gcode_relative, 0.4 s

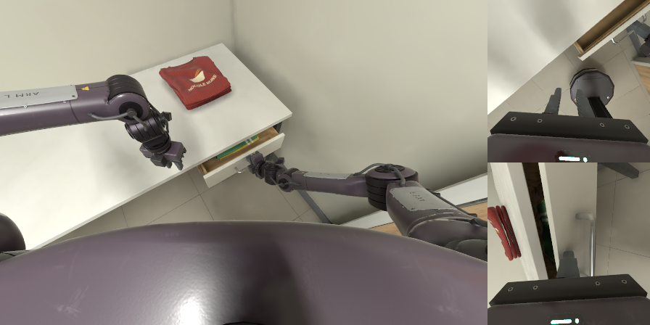R 542 -25 755, 66 42 -62, -53 -33 -78, 0. L 397 233 974, 0 1 -100, -18 -98 -1, 29. Base. Head 0 62. Camera 118 0 1520, 47 0 -88, 0 -100 0

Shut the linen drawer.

T1 G91 G1 X32.6 Y21.1 Z-0.6 A0.0 B0.0 C0.0 S0.2
T2 G91 G1 X0.0 Y0.3 Z-0.1
